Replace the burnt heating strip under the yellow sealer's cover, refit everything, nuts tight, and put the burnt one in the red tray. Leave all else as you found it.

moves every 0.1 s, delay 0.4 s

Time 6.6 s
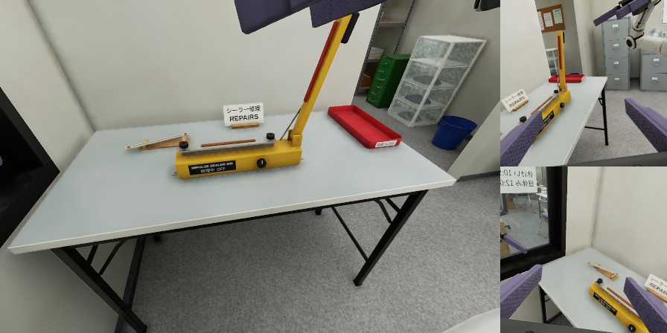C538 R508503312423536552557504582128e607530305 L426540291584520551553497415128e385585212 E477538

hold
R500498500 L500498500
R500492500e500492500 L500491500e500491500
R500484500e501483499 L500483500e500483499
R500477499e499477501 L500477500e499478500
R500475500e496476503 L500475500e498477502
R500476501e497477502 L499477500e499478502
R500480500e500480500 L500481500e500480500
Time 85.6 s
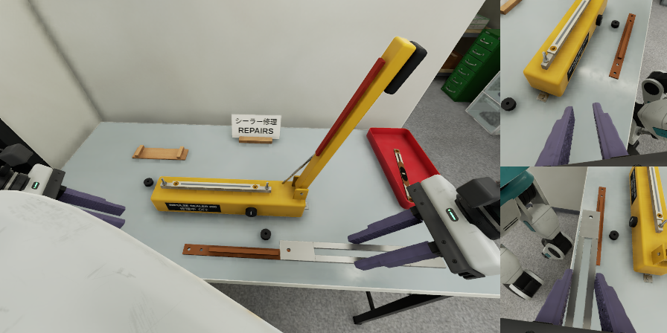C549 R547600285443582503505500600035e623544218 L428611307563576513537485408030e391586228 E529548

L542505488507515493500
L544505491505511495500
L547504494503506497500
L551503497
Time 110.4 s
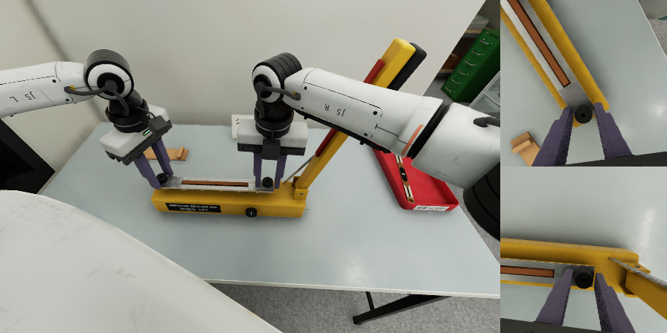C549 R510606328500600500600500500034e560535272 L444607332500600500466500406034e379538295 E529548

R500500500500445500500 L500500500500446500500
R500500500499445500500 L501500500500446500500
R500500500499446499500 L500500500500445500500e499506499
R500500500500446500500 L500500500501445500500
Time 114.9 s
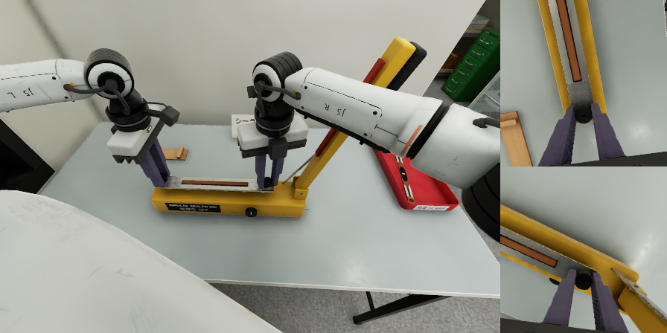C549 R510606329500600500599500516024e560535272 L444606332500600500480500402025e379535295 E529548

R500500499500554500500 L500500500500554500500
R500500499500554500500 L500500500500555500500
R500500499500554500500 L500500500500555500500e499497500
R500500499500555500500 L500500500500554500500
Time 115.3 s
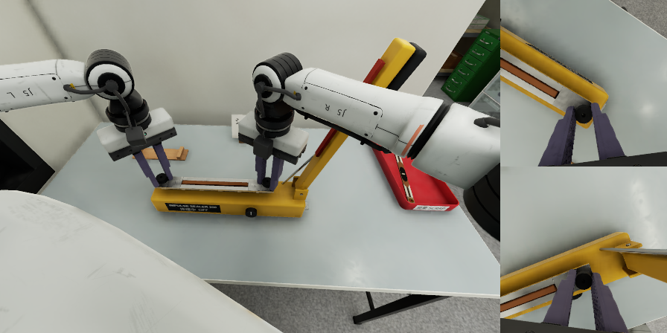C549 R510607329500600500578500438024e560535272 L444607332500600500415500448025e378534295 E529548

R500500499500555500500 L500500500500554500500
R500500499500551500510 L500500500500551500510
R500500499501531500500 L500500500500532500500
R500500500501511500500
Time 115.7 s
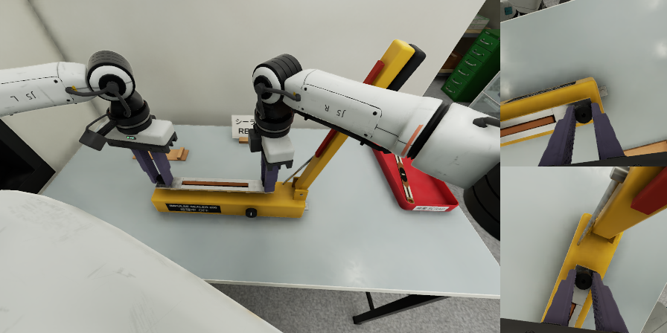C549 R510607328500600500508500400024e560535272 L444608332500600500404500527025e379537295 E529548

hold
R500500500
hold
hold
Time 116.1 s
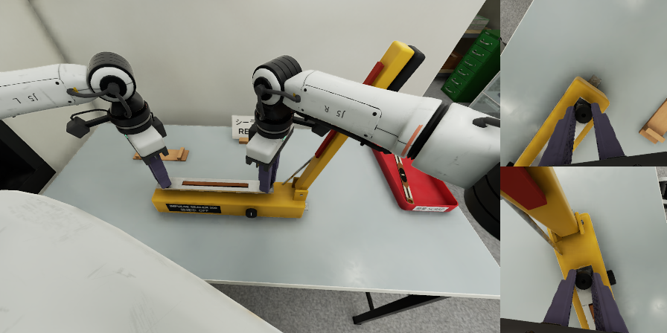C549 R510607329500600500451500413024e560535272 L444608332500600500435500576025e379538295 E529548

hold
R500500500500477500500 L500500500500478500500
R500500500499454500500 L500500500500455500500
R500500500499446499500 L500500500500446500500
R499500500500446500500 L500500500500446500500
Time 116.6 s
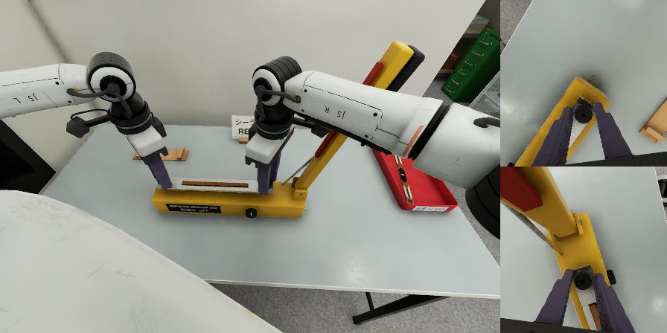C549 R510608328500600500451500413034e560535272 L444608332500600500435500576035e379538295 E529548

R499500500500446500500 L500500500500446500500
R500500500500446500500 L500500500500445500500
R500500500500445500500 L500500500500445500500
R500500500500445500500 L500500500500446500500
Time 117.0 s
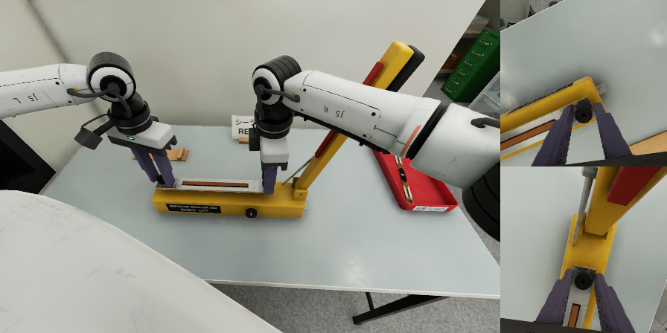C549 R510608328500600500513500401034e559535272 L444608332500600500402500522035e379538295 E529548

R500500500500446500500 L501500500500446500500
R500500500500446500500 L501500500500446500500
R501500500500446499500 L500500500501446500500
R501500500500446499500 L500500500501446500500
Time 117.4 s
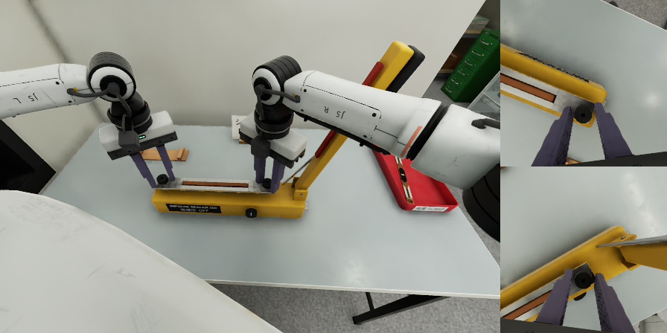C549 R510607328500600500582500443034e560535273 L444608332499600500418499443035e379538296 E529548

R500500500500445500500 L500500500500446500500
R499500500499445500500 L500500500500446499500
R500500500499446500500 L500500501500445499500
R500500500500446500500 L500500500500445500500
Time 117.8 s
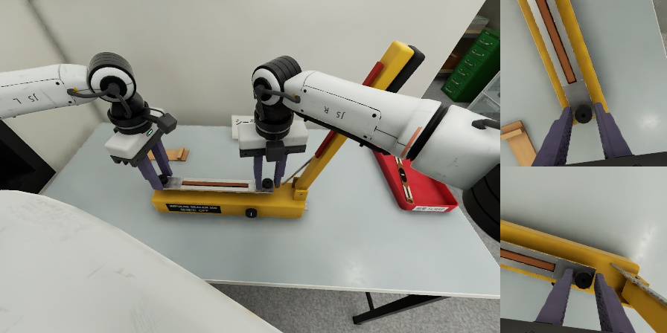C549 R510607328500600500599500511034e560535272 L444608332499600500475500403035e379538295 E529548

R500501500500446500500 L501500500500446500500
R500500500499446500500 L500500500500446500500
R500500500499446500500 L500500500500446500500
R500500500500446500500 L500500500500446500500
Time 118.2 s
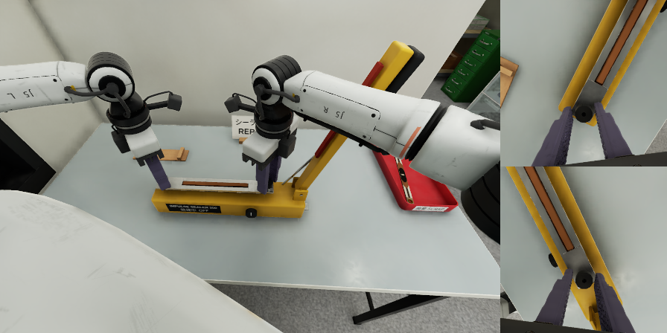C549 R510607328500600500560500580034e559536273 L444608332500600500554500416035e379534295 E529548

R500500500500445500500 L500500501500446500500
R500500500500445500500 L500500500500446500500
R500500500500446500500 L500500500500446500500
R500500500500446499500 L500500500500446500500
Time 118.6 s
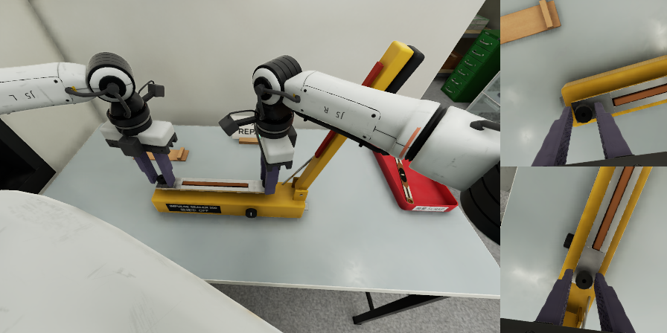C549 R510608328500600500472500596034e560536273 L444608332500600500600500492035e379535295 E529548

R500500500500446499500 L500500500500445500500
R500500500500446500500 L500500499500445500500
R500500500499446500500 L500500499500446500500
R500500500499449499500 L500500500500450500500
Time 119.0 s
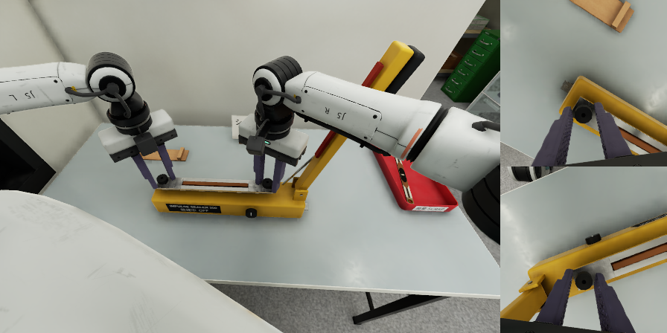C549 R510608328500600500410500545034e560536272 L444608332500600500574500568035e379535295 E529548

R500500500500468500500 L499500501499469500500
L499500500499489500500
R500500501500499500500 L500500500500498500500
R500500500500500500466 L500500500500500500465
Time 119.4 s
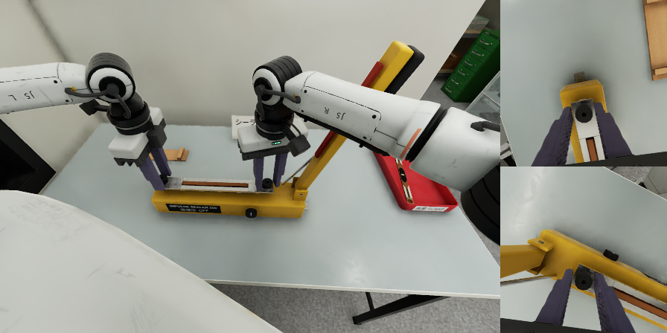C549 R510608328500600500406500465034e560536273 L444608332500600501501499600035e378535295 E529548

hold
R500500500
hold
L500500500
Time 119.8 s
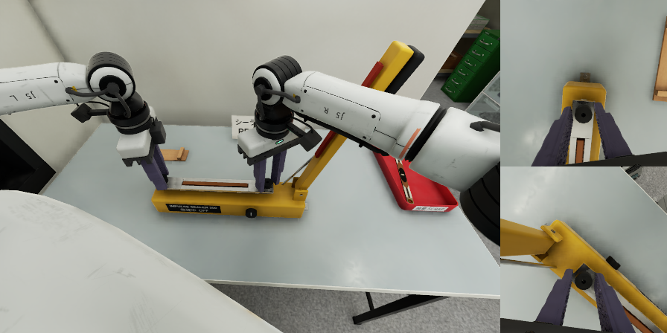C549 R510608329500600500414500449034e560536273 L444608332500600500482500598035e379536295 E529548

hold
R500500500500504500500 L500500500500504500500
R500500500500523500500 L500500500501523500500
R500500500500543500500 L500500500501543500500
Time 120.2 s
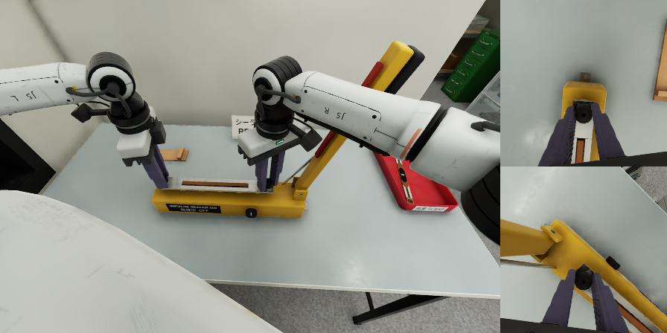C549 R510608328500600500414500448025e560536272 L444608332500600500482500598025e379536295 E529548

R500500500500552500500 L500500500500552500500
R500500500500554500500 L500500500500555500500
R500500500501554500500 L500500500501555500500
R500500500501554500500 L500500500501554500500
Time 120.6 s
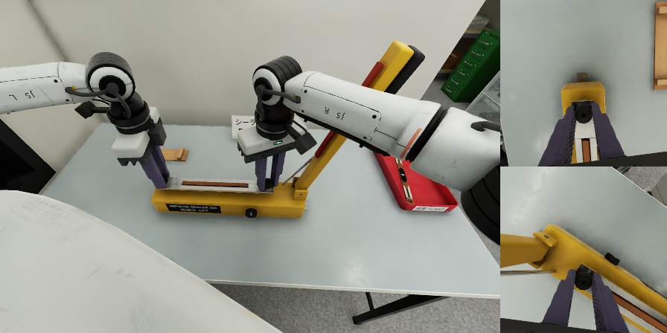C549 R510608328500600500408500462025e560536272 L444608332500600500497500600025e379535295 E529548

R500500500500555500500 L500500500500554500500
R501500500500555500500 L500500500500554500500
R501500500501554500500 L500500500500554500500
R501500500501554500500 L500500500500555500500
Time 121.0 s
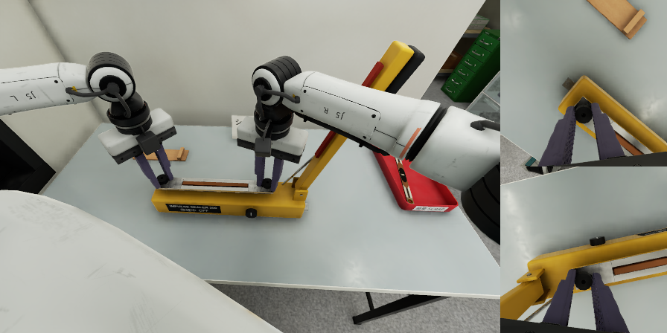C549 R510608328500600500408500540025e560536272 L444608332500600500570500571025e379536295 E529548

R501500500501555500500 L500500500500555500500
R501500500501555500500 L500500500500554500500
R501500499501554500500 L500500500500554500500
R501500499501554500500 L500500500500554500500
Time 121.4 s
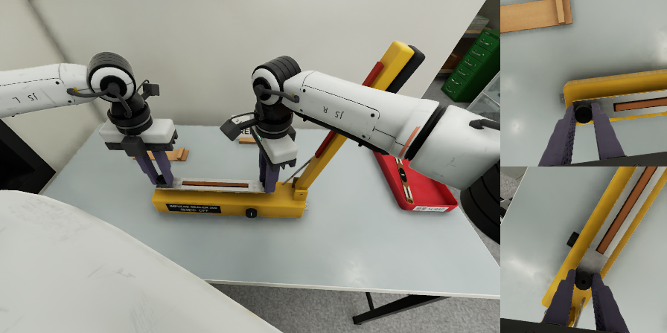C549 R510608328500600500477500597025e559535272 L444608332500600500599500487025e379538295 E529548

R501500499501554500500e502503500 L500500500500554500500e500499500
R501500499500554499500 L500500500500554500500
R501500499500554499500 L500500500500555500500
R500500499500554499500 L500500500500555500500
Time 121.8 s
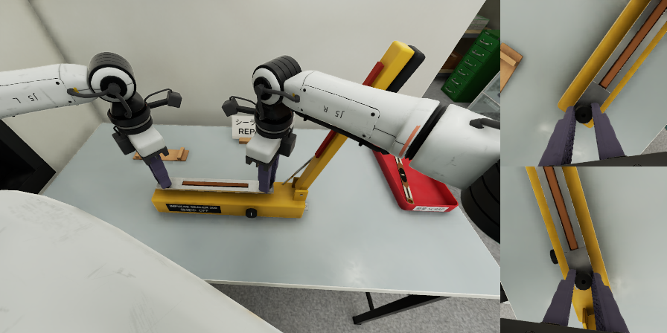C549 R510608329499600500556501583025e559535272 L444608332500600500558500418025e379538295 E529548

R500500498500555499500 L500500500500554500500
R500500498500555500500 L500500500500554500500
R500500498500554500500 L500500500500554500500
R500500499500554500500 L500500500500554500500
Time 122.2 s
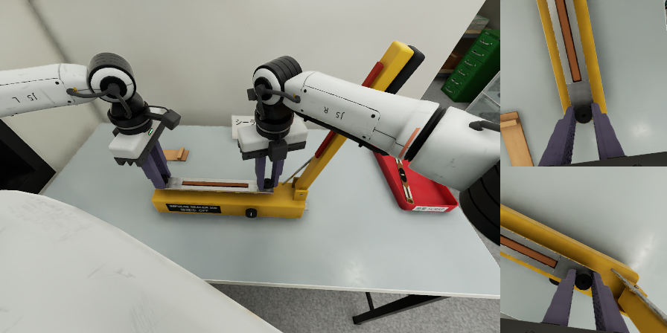C549 R510608329499600500599501516025e559536272 L444608332500600500479500402025e379537295 E529548

R500500499500554500500 L500500500500555500500
R499500499500554500500 L500500500500555500500
R499500499500554500500 L500500500500554500500
R499500499500554500500 L500500500500554500500
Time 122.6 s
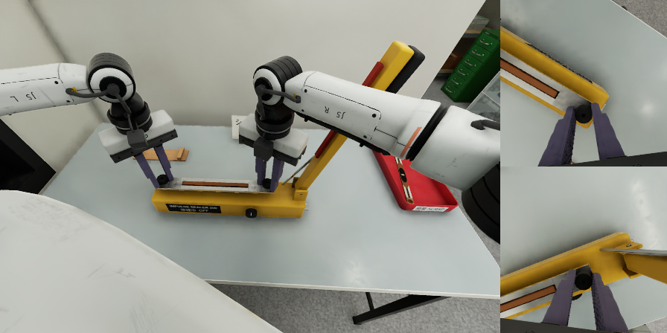C549 R510608329500600500579500438025e560536272 L444608332500600500415500448025e379536295 E529548

R499500499500554500500 L500500500500554500500
R499500499501551500510 L500500500500551500510
R499500500500532500509 L500500500500532500509
R499500500500511500500
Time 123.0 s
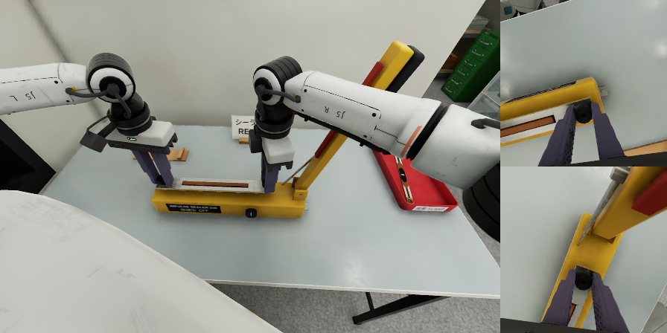C549 R510608329500600500508500400025e560535272 L444608332500600500404500528025e379535295 E529548

hold
L500500500500500500500
hold
hold
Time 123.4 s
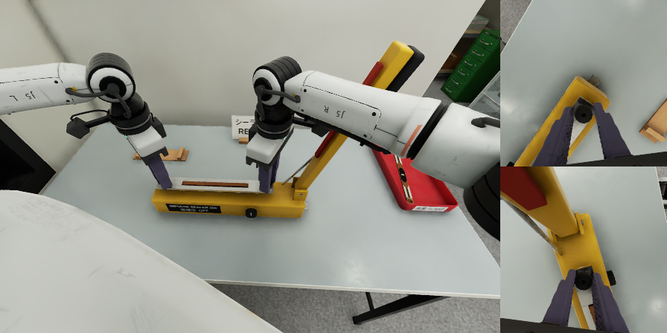C549 R510608329500600500451500413025e559535273 L444608332500600500436500576035e379535295 E529548

hold
R501500500500477500500 L500500500500477500500
R501500500500454500500 L500500500500454500500
R500500500500447500500 L500500500500446500500
R500500500500446499500 L500500500500446500500
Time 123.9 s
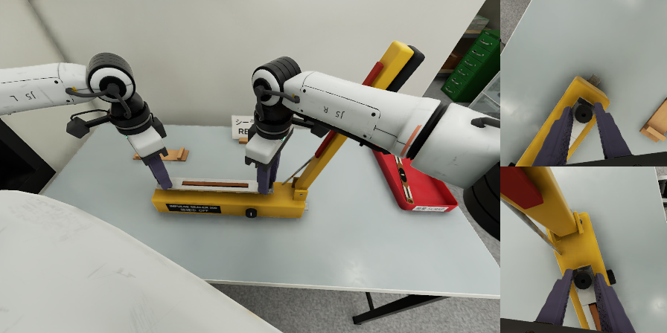C549 R510608328500600500452500413034e559535273 L444608332500600500436500577034e379536295 E529548

R500500500500446499500 L500500500500446500500
R500500500500446500500 L500500500500446500500
R500500500499446500500 L500500500500445500500
R500500500500446500500 L500500500500445500500
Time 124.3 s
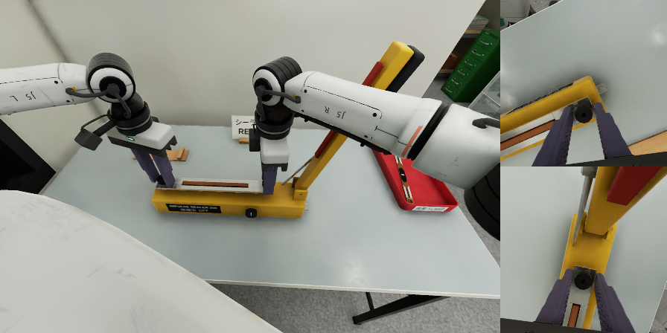C549 R510608328500600500513500401034e560535272 L444608332500600500403500522034e379536295 E529548

R499500500500446500500 L500500500500446500500
R500500500500445500500 L500500500500446499500
R500500500500445500500 L500500500500446499500
R500500500500446500500 L500500500500446500500
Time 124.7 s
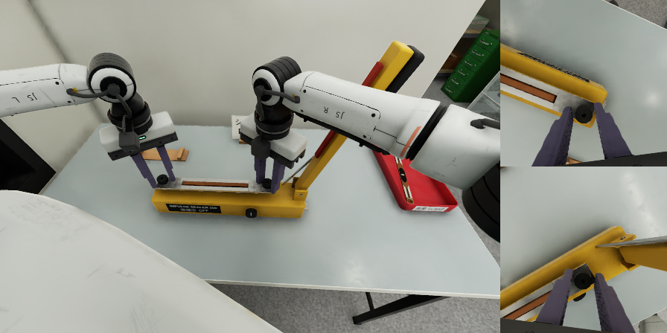C549 R510608328500600500582500442034e559535273 L444608332499600500417500443034e379537296 E529548

R500500500500446500500 L500501500500445500500
R500500500499446499500 L500500500500445500500
R500500500500446499500 L500500500500446500500
R500500500500446500500 L500500500500446500500
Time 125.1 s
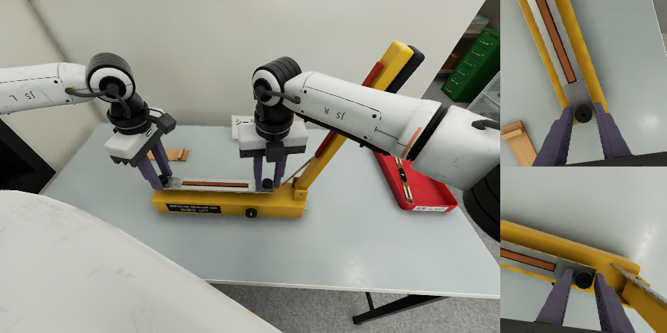C549 R510608328500600500598500521034e560535273 L444608332500600500485500401034e379535295 E529548

R500500500499446500500 L500500500500446500500
R500500500499446500500 L500500500500446500500
R500500500500446500500 L500500500500445500500
R500500500500446500500 L500500500500445500500
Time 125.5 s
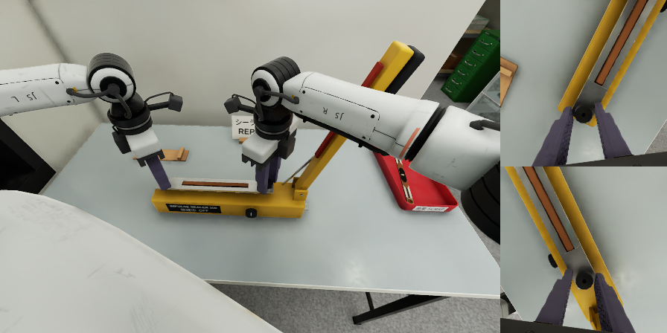C549 R510608328500600500551499586034e560536273 L444608332500600500562500422034e379536295 E529548

R500500500500446500500 L500500500500446500500
R500500500499446500500 L500500500500446500500
R500500500499445499500 L500500500500446500500
R500500500500445499500 L500500500500446500500
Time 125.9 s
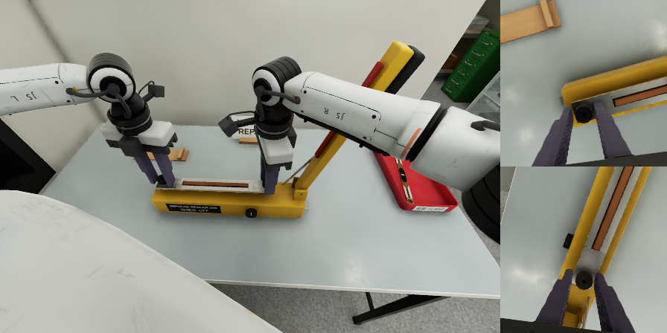C549 R510608328500600500472500596034e560536272 L444608332500600500600500493034e379536295 E529548

R500500500500446500500 L500500500500445500500
R500500500500446500500 L500500500500445500500
R500500500500446500500 L500500500500446500500
R500500500500450500500 L500500500500450500500
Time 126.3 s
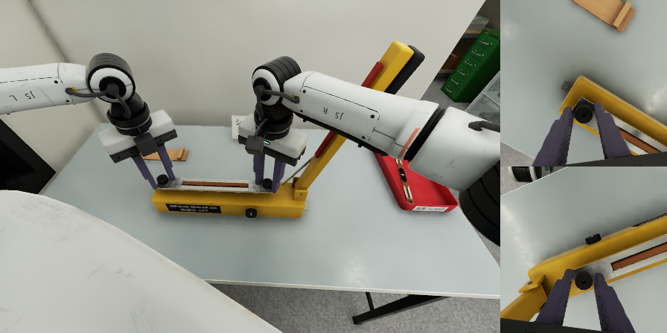C549 R510608328500600500416500554034e559536273 L444608332500600500580500560034e379535295 E529548

R500500500500469500500 L500500500500469500500
R500500500500489500500 L500500500500489500500
hold
R501500500500500499466 L500500500500500500466
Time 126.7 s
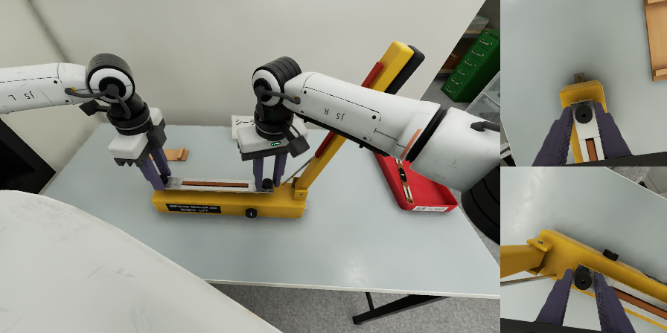C549 R510608328500600500406500466034e560536272 L444608332500600500500500600034e379535295 E529548

hold
hold
hold
hold
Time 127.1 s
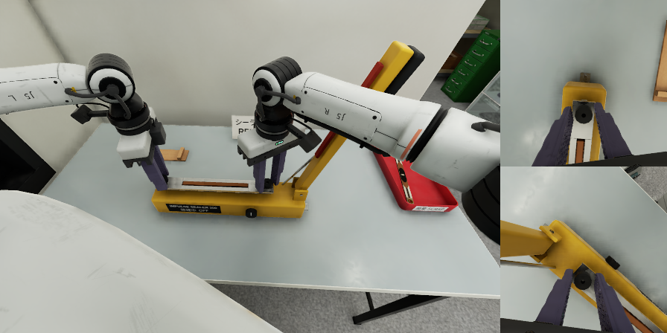C549 R510608328500600500414500449034e560536272 L444608332500600501482499598034e379535295 E529548

hold
R499500500500504500500 L500500500500504500500
R499500500500523501500 L500500500500523500500
R499500500500543501500 L500500500500543500500
R500500501500552501500 L500500500500552501500
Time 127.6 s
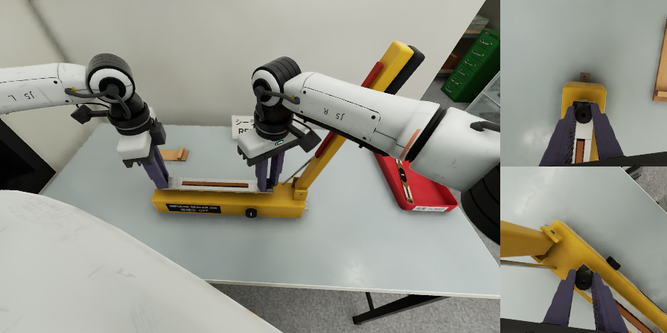C549 R510608328500600500414501449024e560536272 L444608332500600501482499598024e379535295 E529548

R500500501501554501500 L500500500500554501500
R500500501501555501500 L500500500500554501500
R500500501501554501500 L500500500500554501500
R500500501501554501500 L500500500500555501500
